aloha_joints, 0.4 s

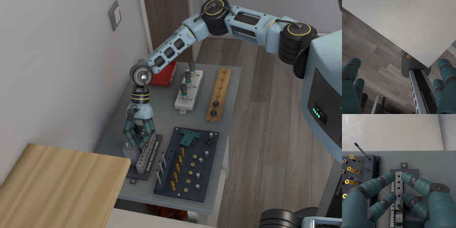R joints 89 69 -109 82 -56 48 -149, 555 -344 116, 33 47 -82, 82 -57 0, 8, tips 19 -13 131, 19 11 131, -19 12 131, -19 -12 131. L joints 151 46 -147 109 -55 75 -52, 443 260 285, 0 0 -100, 0 -100 0, 112, tips 19 66 131, 19 -66 131, -19 -66 131, -19 66 131. Torso joints 779. Base. Camera 628 460 1072, -16 -66 -73, -93 35 -11
[2.628, 0.807, -2.567, 1.898, -0.968, 1.307, -0.915, 1.00, 0.019, 0.066, 0.131, 0.019, -0.066, 0.131, -0.019, -0.066, 0.131, -0.019, 0.066, 0.131, 1.561, 1.204, -1.898, 1.433, -0.982, 0.836, -2.596, 0.07, 0.019, -0.013, 0.131, 0.019, 0.011, 0.131, -0.019, 0.012, 0.131, -0.019, -0.012, 0.131, 0.779, 0.000, 0.000, 0.000]

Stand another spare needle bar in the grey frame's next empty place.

[2.629, 0.808, -2.567, 1.899, -0.968, 1.307, -0.915, 1.00, 0.019, 0.066, 0.131, 0.019, -0.066, 0.131, -0.019, -0.066, 0.131, -0.019, 0.066, 0.131, 1.642, 1.267, -1.888, 1.570, -1.073, 0.874, -2.459, 0.17, 0.019, -0.017, 0.131, 0.019, 0.017, 0.131, -0.019, 0.017, 0.131, -0.019, -0.016, 0.131, 0.779, 0.000, 0.000, 0.000]
